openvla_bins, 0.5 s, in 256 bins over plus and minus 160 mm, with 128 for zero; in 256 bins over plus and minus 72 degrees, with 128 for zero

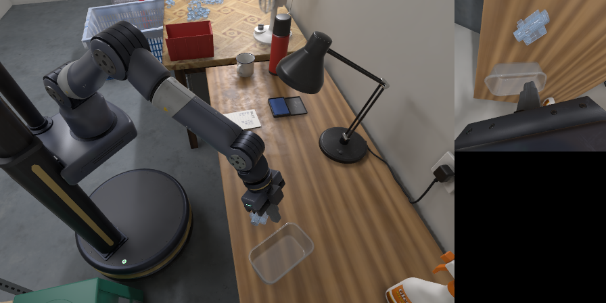R 125 170 701, 38 77 51, 61 -63 48, 0. Camera 1520, -3 -63 -77

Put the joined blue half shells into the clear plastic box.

106 108 175 129 111 112 152
